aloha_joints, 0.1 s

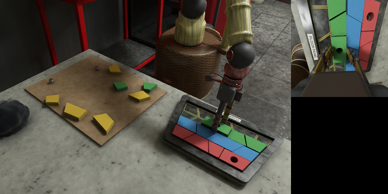R joints -46 16 35 87 -8 37 -43, 465 417 56, 12 1 -99, 99 8 13, 51. Torso joints 103. Base. Camera 1138 609 709, -60 -49 -64, -65 76 2
[-0.803, 0.274, 0.619, 1.510, -0.136, 0.642, -0.743, 0.38, 0.103, 0.000, 0.000, 0.000]

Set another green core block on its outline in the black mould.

[-0.830, 0.236, 0.655, 1.544, -0.253, 0.561, -0.616, 0.46, 0.103, 0.000, 0.000, 0.000]
